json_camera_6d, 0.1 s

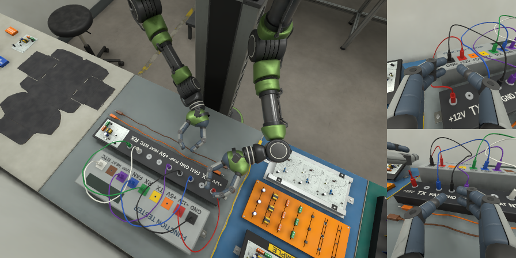R -20 66 756, -31 92 -24, -95 -31 2, 19, tips 0 -18 145, 12 18 147, -12 18 147. L 60 191 642, -68 72 -15, -70 -57 44, 19, tips 0 18 145, 12 -17 147, -12 -18 147. Base. Camera 796, -1 -42 -91
{"right": {"position": [-0.020, 0.066, 0.756], "rotation": [0.055, -0.238, -0.970, -0.949, -0.314, 0.023], "gripper": 0.019, "thumb": [0.000, -0.018, 0.145], "index": [0.012, 0.018, 0.147], "middle": [-0.012, 0.018, 0.147]}, "left": {"position": [0.060, 0.191, 0.642], "rotation": [-0.230, -0.402, -0.886, -0.697, -0.567, 0.438], "gripper": 0.019, "thumb": [0.000, 0.018, 0.145], "index": [0.012, -0.017, 0.147], "middle": [-0.012, -0.018, 0.147]}, "base": [0.000, 0.000, 0.000]}

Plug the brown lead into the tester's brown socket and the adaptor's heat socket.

{"right": {"position": [-0.031, 0.038, 0.757], "rotation": [0.172, -0.133, -0.976, -0.960, -0.245, -0.135], "gripper": 0.019, "thumb": [0.000, -0.018, 0.145], "index": [0.012, 0.018, 0.147], "middle": [-0.012, 0.018, 0.147]}, "left": {"position": [0.077, 0.168, 0.646], "rotation": [-0.354, -0.411, -0.840, -0.627, -0.562, 0.540], "gripper": 0.019, "thumb": [0.000, 0.018, 0.145], "index": [0.012, -0.017, 0.147], "middle": [-0.012, -0.018, 0.146]}, "base": [0.000, 0.000, 0.000]}
